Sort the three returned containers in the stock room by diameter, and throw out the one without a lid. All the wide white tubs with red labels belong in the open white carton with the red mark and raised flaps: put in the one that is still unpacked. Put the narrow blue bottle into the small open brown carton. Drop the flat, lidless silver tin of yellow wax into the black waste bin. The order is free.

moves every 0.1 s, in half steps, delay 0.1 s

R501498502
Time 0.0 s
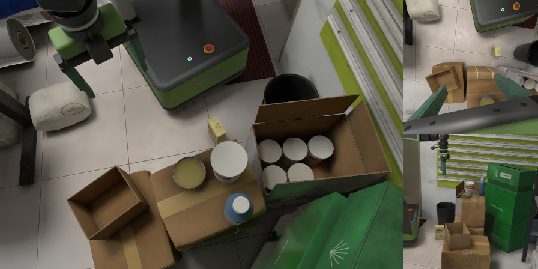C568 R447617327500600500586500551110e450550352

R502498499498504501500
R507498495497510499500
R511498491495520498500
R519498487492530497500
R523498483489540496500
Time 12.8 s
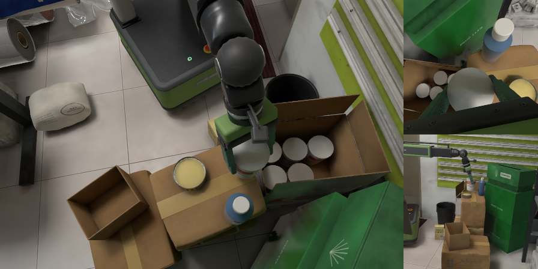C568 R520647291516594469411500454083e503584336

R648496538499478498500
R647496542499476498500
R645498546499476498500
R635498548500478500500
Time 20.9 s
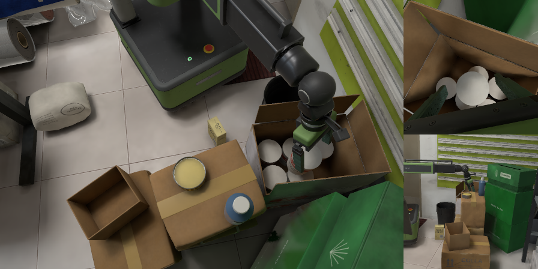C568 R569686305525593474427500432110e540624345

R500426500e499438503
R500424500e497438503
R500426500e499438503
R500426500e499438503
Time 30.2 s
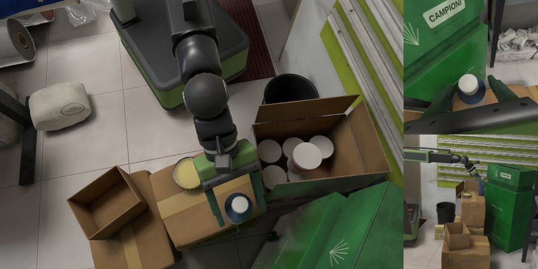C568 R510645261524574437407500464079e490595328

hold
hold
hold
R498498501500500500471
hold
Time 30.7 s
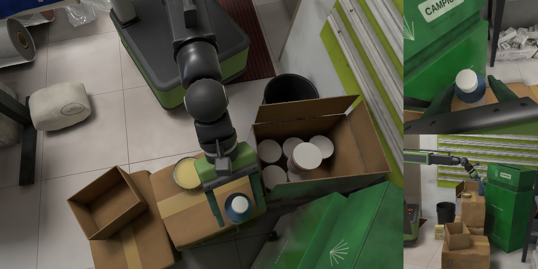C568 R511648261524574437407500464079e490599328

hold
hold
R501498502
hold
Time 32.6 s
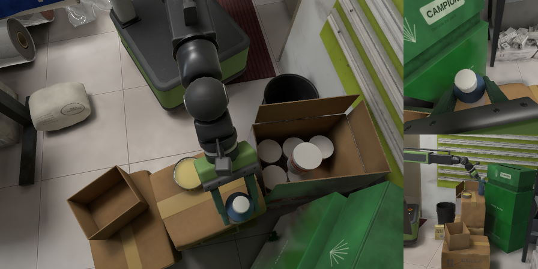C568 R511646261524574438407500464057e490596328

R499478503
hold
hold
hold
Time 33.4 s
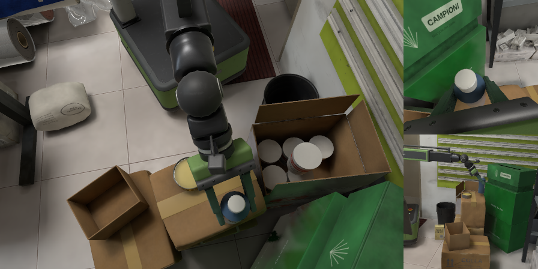C568 R507642261524574438407500464057e488592328

R378496490
R363498492500496500500
R354498496
R350498501
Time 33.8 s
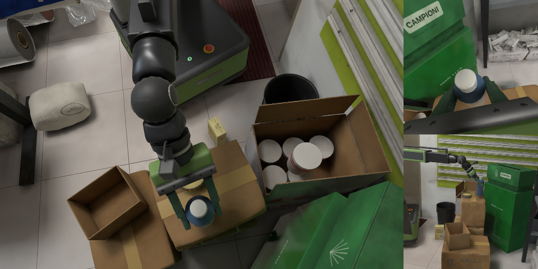C568 R488642259526574438407500462057e472592326

R347496506498498501500
R348496512498496501500
R349496519
R351496524
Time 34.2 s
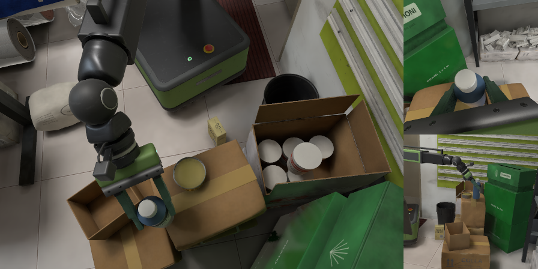C568 R464642259527574438408500460057e451592326

R351496529500498500500
R351498535
R353498538501496502500
R355498544
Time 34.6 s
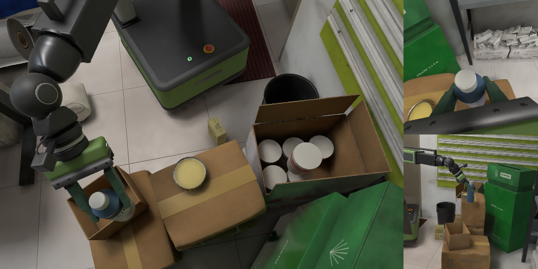C568 R441642264528574439409500459057e431592329

R367498545
R380496546500498500500
R404496540500498500500
R427496532
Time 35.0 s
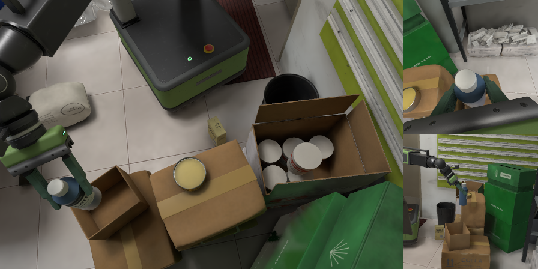C568 R422642270529574439409500458057e412592334

R455498522
hold
R492498506
hold
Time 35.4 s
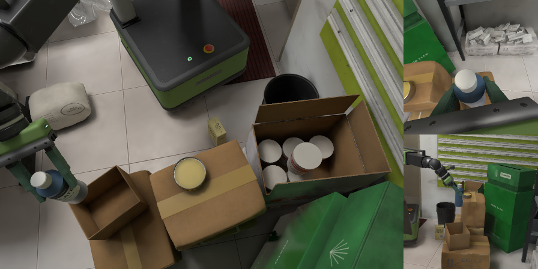C568 R413642274529574439410500457057e404592337

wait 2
R499500503
R499508503e496514502
R499518503e496524502
R501530502e498536501
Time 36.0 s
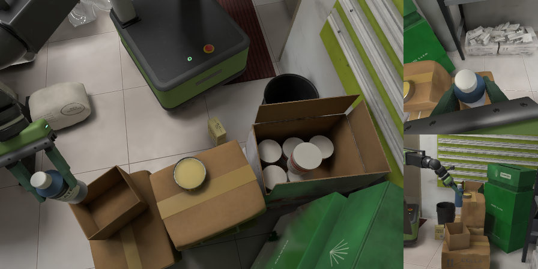C568 R412643274529574439410500457057e403593337

R501540502e498544501
R501552502e499550498
R499562503e500556496
R499568503e500560496
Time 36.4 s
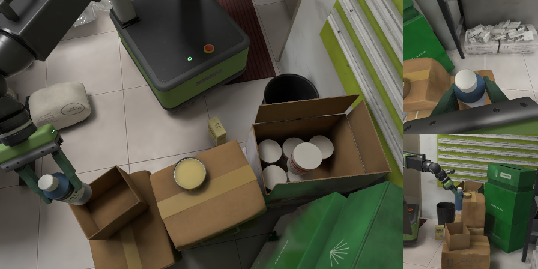C568 R412650274529574439410500457057e403599337

R501568502e500562496
R501566502e499562498
R501566502e499562498
R499564503e497562499
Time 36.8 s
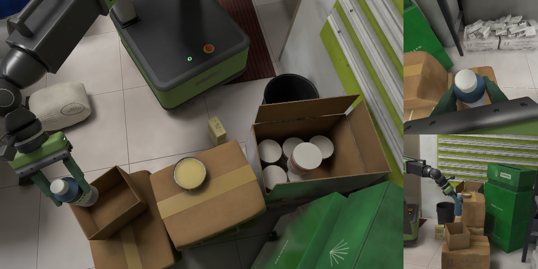C568 R413660274528575440410500457057e404608337

R499564503e498562501
R499564503e498562501
R499564503e498562501
R501564502e498562501
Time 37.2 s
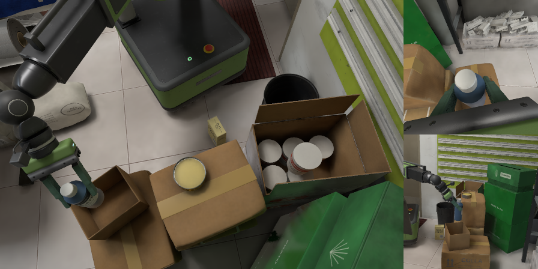C568 R412669274528575440410500457057e404618337

R501564502e500562500
R501564502e499562498
R499564503e499562498
R499564503e497562499
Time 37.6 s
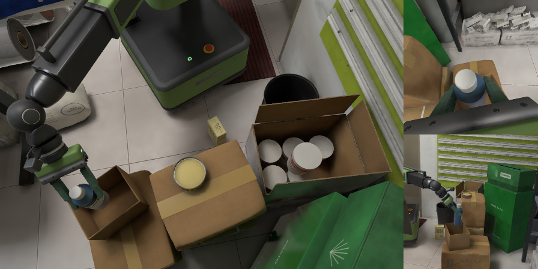C568 R413680274528575440410500457057e404628337

R499564503e497562499
R501564502e497562499
R501566502e499562498
R501564502e499562498
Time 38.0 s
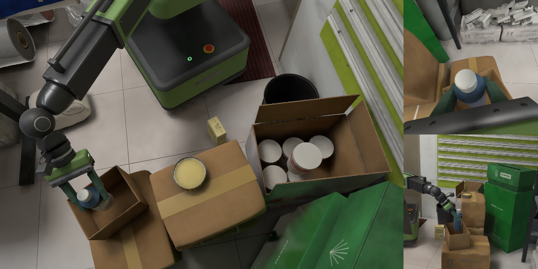C568 R412689274528575440410500457057e404638337

R499564503e497562499
R499564503e497562499
R499564503e497562499
R501564502e497562499
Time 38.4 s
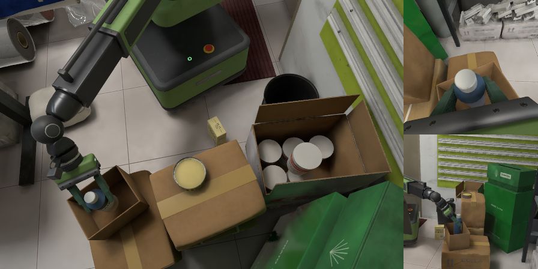C568 R412700274528575440410500457057e404648337

R501564502e497562499
R500562500e497562499
R498558501e496562502
R498552501e496562506
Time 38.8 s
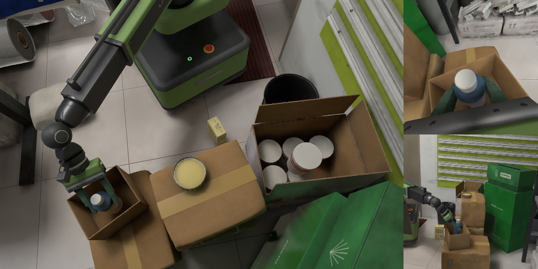C568 R413710274528575440410500457057e404658337

R499542503e496550506
R501528502e497536503
R501516502e498522501
Re499512498
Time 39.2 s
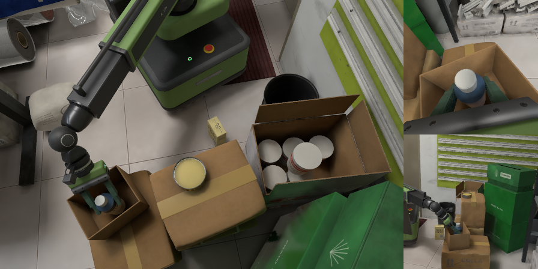C568 R412717274529574439410500457057e403667337

hold
hold
hold
R500498500500498500516
R500500500
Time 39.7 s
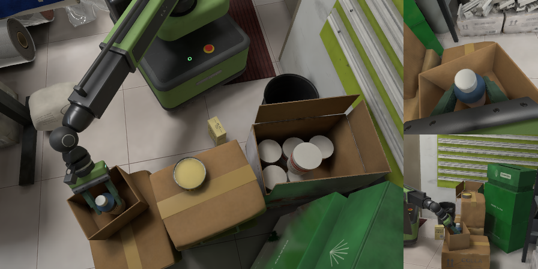C568 R413717274529574439410500457057e403668338

hold
R500500500500500500500
hold
hold
hold
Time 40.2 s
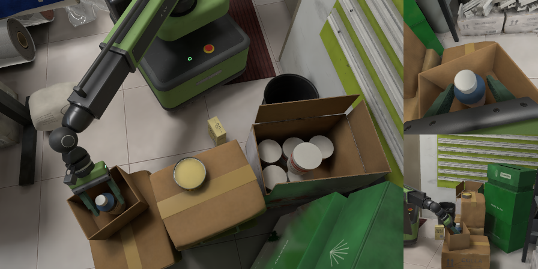C568 R413718274529574439410500457073e403668337

R501494502
R501482502e501486502
R500468500e501470502
R498454501e498456501
R498440501e497448503
R501428502e497442508
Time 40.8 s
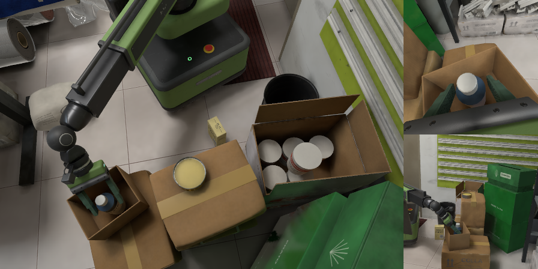C568 R413714274529574439410500457073e403664337

R500426500e499440507
R500426500e498438505
R500430500e499438503
R500428500e499438503
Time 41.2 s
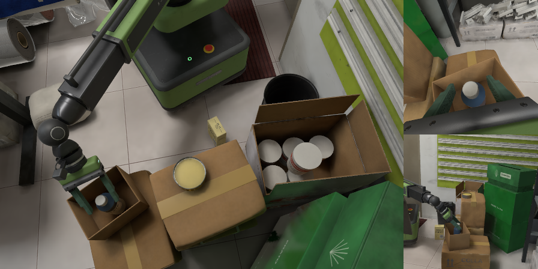C568 R412704274530573438410500457073e403655338

R501430502e501438502
R501430502e501438502
R501428502e501438502
R500430500e501438502
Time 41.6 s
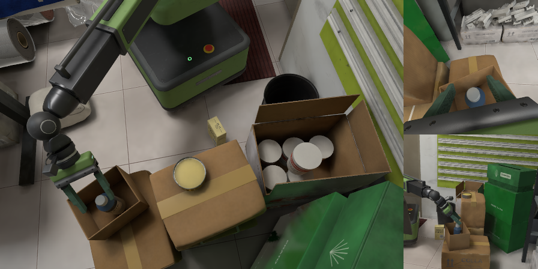C568 R412694274530573438410500457073e403645338

R500428500e501438502
R500430500e500438500
R500430500e500438500
R500432500e500438500
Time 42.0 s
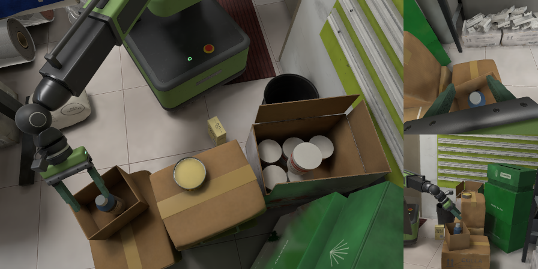C568 R412685274530573438410500457073e403635338

R501432502e500438500
R501434502e502438499
R501440502e503438497
R500450500e502446495
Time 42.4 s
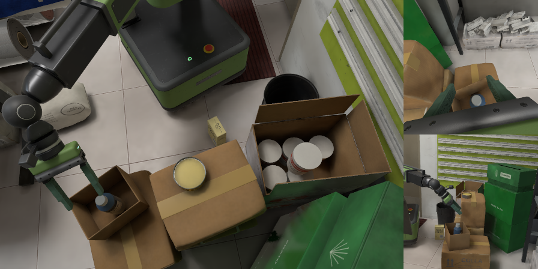C568 R412674274530573438410500457073e403625338

R500466500e503464497
hold
hold
hold
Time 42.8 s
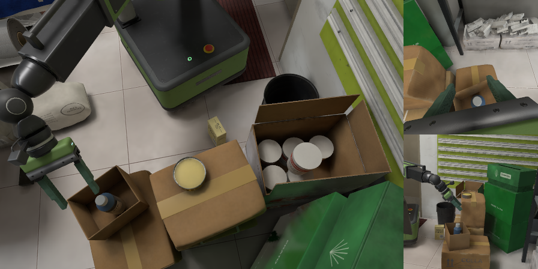C568 R413667274529574439410500457073e403618337

hold
R518492496497502497537
R540484491492502497500
R572474484487504495500
R596468480483506492500
